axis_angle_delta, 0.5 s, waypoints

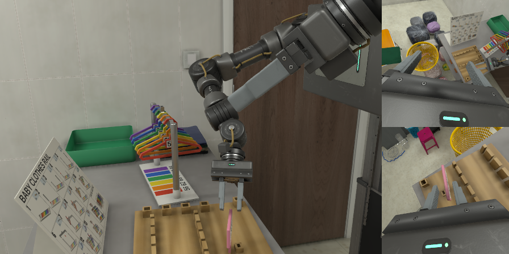R 477 69 984, 29 63 -72, 91 -42 0, 34. L 591 451 1379, 59 -49 -64, -64 -77 0, 110. Base. Camera 784 865 1472, -24 -92 -30, -97 26 -3

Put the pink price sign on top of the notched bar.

right position: 1.3 3.0 -4.2; rotation: -0.34 -0.94 0.04 0.5
left position: 0.0 0.0 0.0
base: 0.0 0.0 0.0
